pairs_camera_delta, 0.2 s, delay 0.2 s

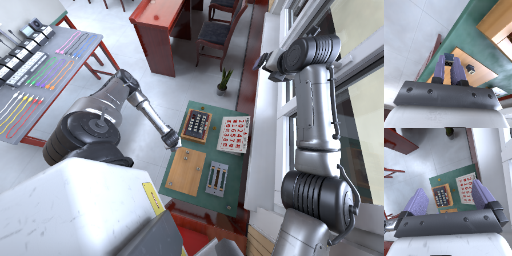R 286 -211 471, 5 -22 97, 91 40 5, 94. L -112 119 827, 0 38 93, 99 -14 5, 16. Base. Head 57 68. Camera 875, 0 -37 -93

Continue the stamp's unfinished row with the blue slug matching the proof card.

R: position x=+0 y=+0 z=+0 | L: position x=+34 y=-65 z=-9 rotation rx=-0.1 ry=-16.4 rz=-40.0 grip=-9 | base forward=+0 left=+0 turn_left=+0.0
